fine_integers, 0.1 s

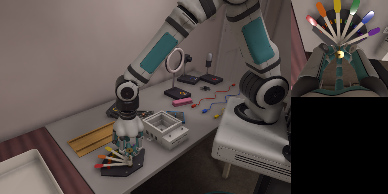R 442 260 87, 0 0 -100, -92 -39 0, 21, tips 0 -18 147, 17 -5 148, 10 15 147, -12 16 148, -18 -5 146. Base. Camera 119 756 611, 41 -79 -46, -89 -46 0
44248,26033,8655,-26161,17354,-57,2149,0,-1836,14712,1663,-526,14772,1040,1513,14660,-1179,1555,14752,-1784,-530,14623,0,0,0

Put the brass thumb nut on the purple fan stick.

44314,26006,7409,-26160,17355,-53,676,-100,-448,14001,-140,355,13717,136,-93,13653,-19,-378,13549,26,138,13522,0,1,0
